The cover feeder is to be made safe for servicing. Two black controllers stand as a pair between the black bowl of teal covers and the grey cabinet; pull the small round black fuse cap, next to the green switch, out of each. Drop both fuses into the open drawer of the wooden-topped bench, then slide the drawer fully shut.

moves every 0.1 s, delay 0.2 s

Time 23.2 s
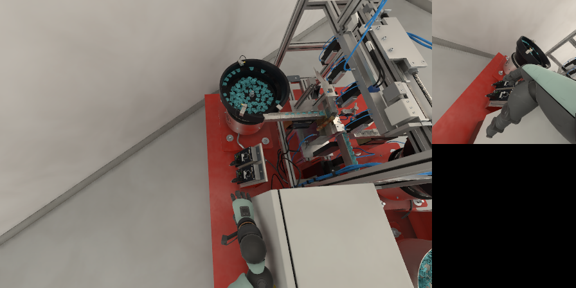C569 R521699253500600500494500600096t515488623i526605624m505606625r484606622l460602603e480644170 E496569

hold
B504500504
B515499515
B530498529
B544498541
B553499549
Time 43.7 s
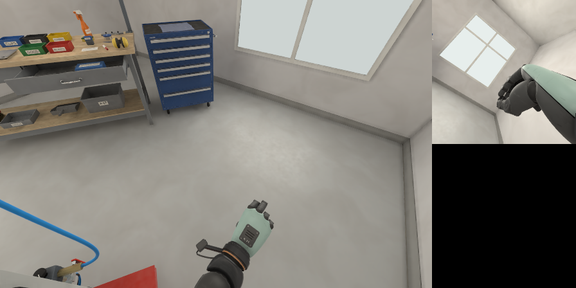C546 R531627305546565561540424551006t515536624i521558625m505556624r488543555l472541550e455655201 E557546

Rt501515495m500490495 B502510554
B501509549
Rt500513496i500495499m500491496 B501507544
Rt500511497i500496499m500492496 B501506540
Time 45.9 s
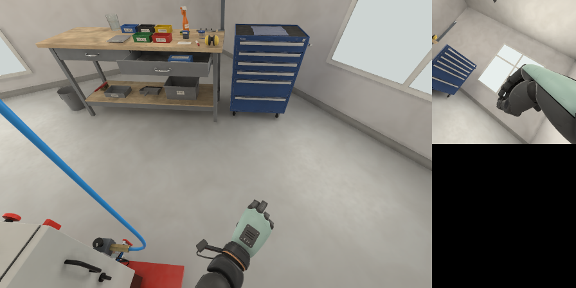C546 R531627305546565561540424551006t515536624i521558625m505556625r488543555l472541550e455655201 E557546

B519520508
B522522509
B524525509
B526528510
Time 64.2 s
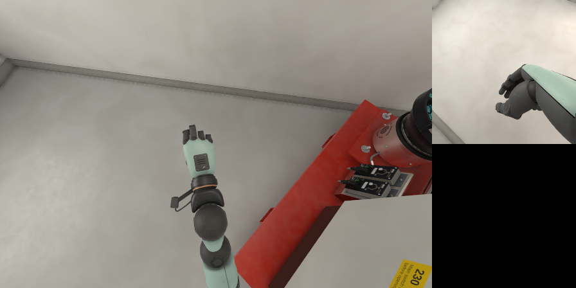C569 R482620301486564575487424563018t515530624i522563625m505563625r489540566l473538559e513648176 E489569

B542445458
B545446457
B548446456
B550447456
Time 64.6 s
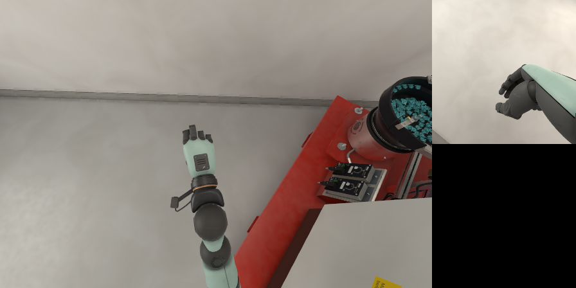C569 R482620301486565575487424563018t515530624i522563625m505563625r489540566l473538559e512648176 E489569

B551448456
B550448457
B550448457
B549449457
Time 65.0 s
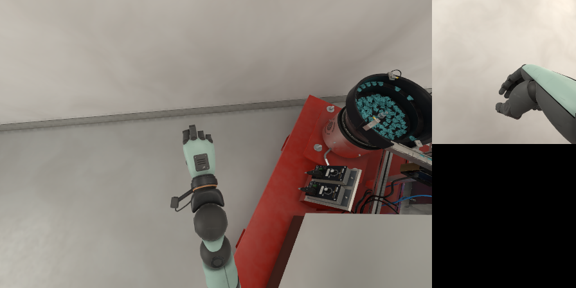C569 R482620301486564575487424563018t515530624i522563625m505563625r489540566l473538559e513648176 E489569

B548450458
B547451459
B546453461
B544455463
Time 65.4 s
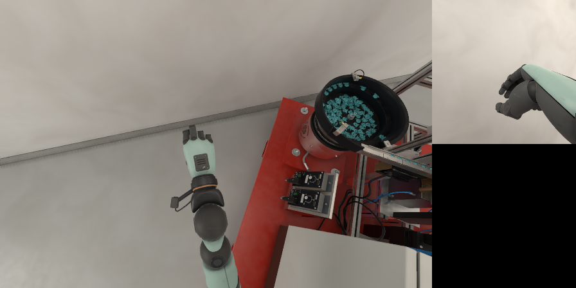C569 R482620301486564575487424563018t515530624i522563625m505563625r489540566l473538559e513648176 E489569

B542457464
B539460466
B537462468
B535465470
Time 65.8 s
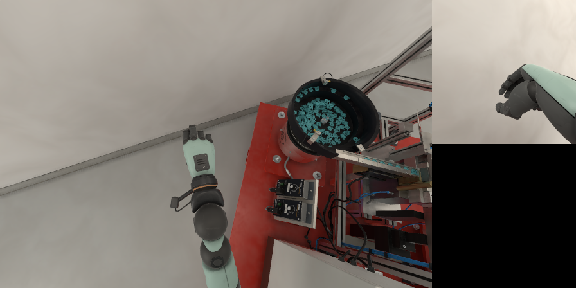C569 R482620301486564575487424563018t515530624i522563625m505563625r489540566l473538559e513648176 E489569

B532468473
B528471476
B525475478
B522478481
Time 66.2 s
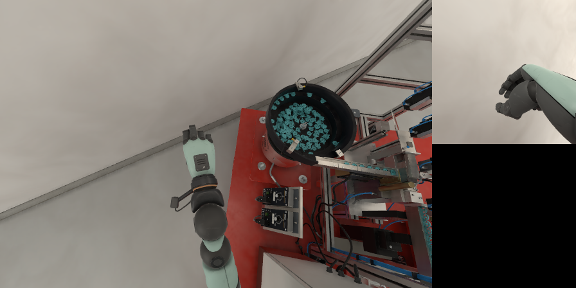C569 R482620301486564575487424563018t515530624i522563625m505563625r489540566l473538559e512648176 E489569

B519482484
R500500499 B515486488
B511489491
B507493494
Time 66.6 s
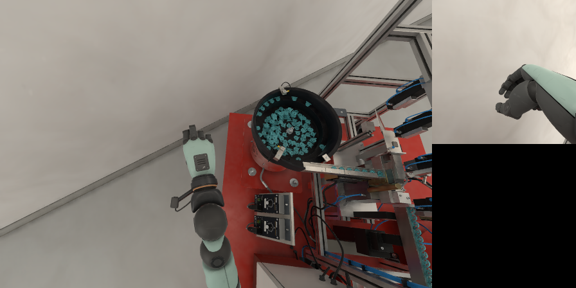C569 R482620301486564575487424563018t515530624i522563625m505563625r489540566l473538559e512648176 E489569

B503497497
hold
hold
hold
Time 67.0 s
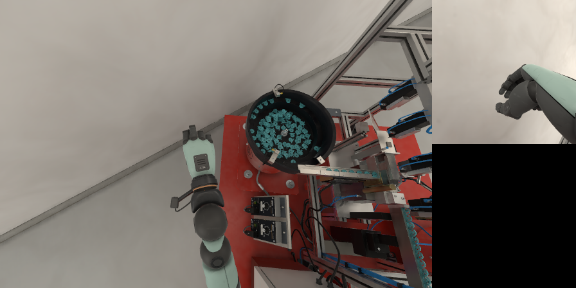C569 R482620301486564575487424563018t515530624i522563625m505563625r489540566l473538559e512648176 E489569

hold
R502514505497501499500
R505529510495503498500
R507539513494504497500
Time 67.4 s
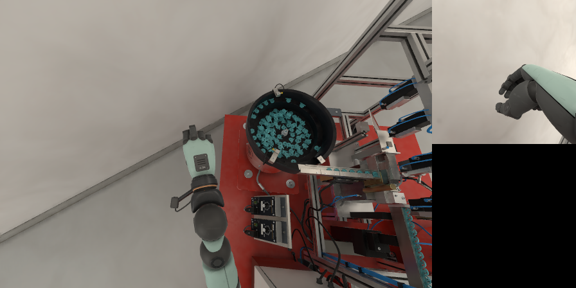C569 R482620301486565575487424563018t515530624i522563625m505563625r489540566l473538559e513648176 E489569

R507544513492505496500
R508547512491505496500
R509548510491505495500
R511549507492505494500
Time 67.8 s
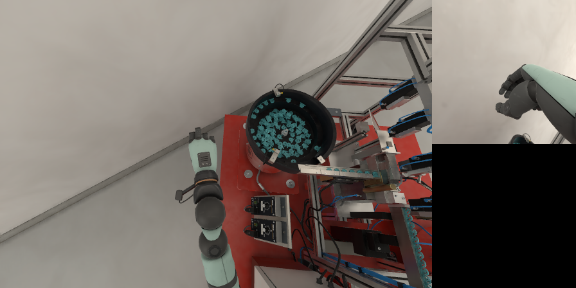C569 R485636306493572569488431571018t515530624i522563625m505563625r489540566l473538559e513648177 E489569

R511549505492505494500
R512548502491505494500
R513548500491504493500
R513548498491504493500
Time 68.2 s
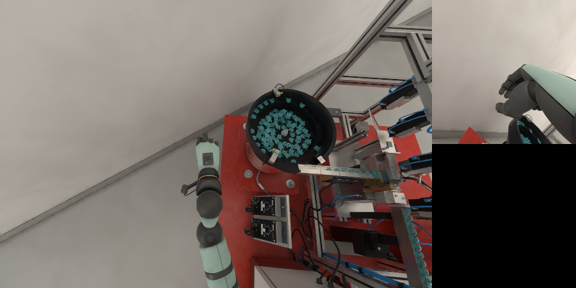C569 R490658309504580559489441580018t515530624i522563625m505563625r489540566l473538559e512648178 E489569

R514548495491505493500
R515547493491505492500
R516546491491504491500
R517545489491504491500
